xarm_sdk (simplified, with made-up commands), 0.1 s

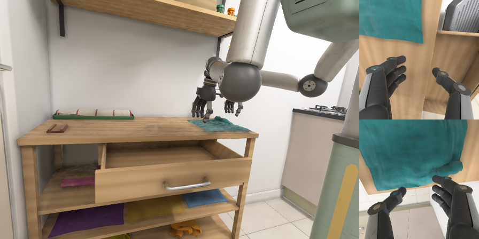R 575 -104 886, 9 0 -100, 100 -1 9, 55, tips 0 -37 145, 23 36 147, 0 36 147, -23 35 147. L 423 188 881, 15 7 -99, -99 1 -15, 55, tips 0 38 145, 23 -36 147, 0 -35 146, -23 -36 147. Base. Camera -310 580 1014, 92 -36 -19, -35 -93 8
right.set_servo_cartesian([574.7, -104.1, 885.6, 174.6, -0.3, 89.4])
right.set_gripper_position(374)
right.move_thumb(0.0, -37.1, 145.0)
right.move_index(23.0, 35.8, 146.8)
right.move_middle(0.0, 36.0, 147.0)
right.move_ring(-23.0, 35.3, 146.7)
left.set_servo_cartesian([423.3, 187.6, 880.7, -171.4, 4.3, -89.9])
left.set_gripper_position(372)
left.move_thumb(0.0, 37.5, 144.7)
left.move_index(23.0, -35.9, 146.9)
left.move_middle(0.0, -35.4, 146.3)
left.move_ring(-23.0, -35.8, 146.7)
base.move(0.0, 0.0, 0.0)

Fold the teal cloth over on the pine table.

right.set_servo_cartesian([574.7, -104.3, 885.6, 174.6, -0.3, 89.4])
right.set_gripper_position(377)
right.move_thumb(0.0, -36.7, 145.0)
right.move_index(23.0, 36.1, 146.8)
right.move_middle(0.0, 35.6, 147.1)
right.move_ring(-23.0, 35.4, 146.8)
left.set_servo_cartesian([475.4, 159.7, 882.7, -172.1, 2.6, -89.9])
left.set_gripper_position(375)
left.move_thumb(0.0, 37.7, 144.7)
left.move_index(23.0, -36.0, 147.0)
left.move_middle(0.0, -35.8, 146.3)
left.move_ring(-23.0, -35.4, 146.9)
base.move(-0.3, 0.0, 0.0)
